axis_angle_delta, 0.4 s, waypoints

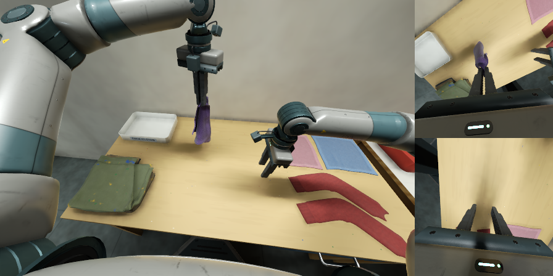R 430 -193 979, 0 1 -100, 100 -1 0, 45. L 565 66 1187, -1 0 -100, -39 -92 1, 6. Base. Head 5 48. Camera 135 6 1473, 66 6 -75, 9 -100 0

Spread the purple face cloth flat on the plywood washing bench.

right position: 0.0 0.0 0.0
left position: -0.8 -0.1 -0.3; rotation: 0.00 0.01 -1.00 16.9; gripper: 0.8
base: 0.0 0.0 0.0
